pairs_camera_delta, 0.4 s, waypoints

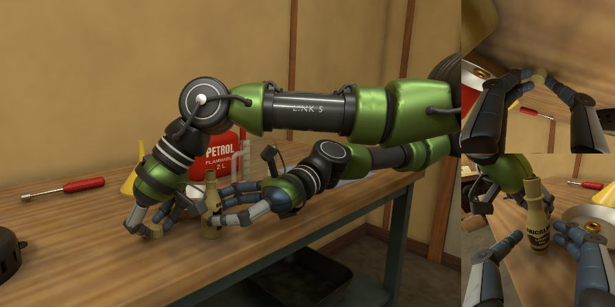R -24 100 529, -96 28 0, -7 -23 97, 48, tips 0 -33 146, 12 32 147, -12 32 147. L -132 125 535, -25 74 62, -65 35 -68, 16, tips 0 18 145, 12 -16 147, -12 -13 145. Camera 266, -1 -97 -23

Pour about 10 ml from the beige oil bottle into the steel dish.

R: position x=+0 y=+0 z=+0 grip=-12 thumb thumb_x=+0 thumb_y=+7 thumb_z=+0 index index_x=+0 index_y=-7 index_z=+0 middle middle_x=+0 middle_y=-7 middle_z=+0 | L: position x=+0 y=+0 z=+0 grip=-16 thumb thumb_x=+0 thumb_y=-2 thumb_z=-1 index index_x=+0 index_y=+5 index_z=-1 middle middle_x=+0 middle_y=+0 middle_z=+0
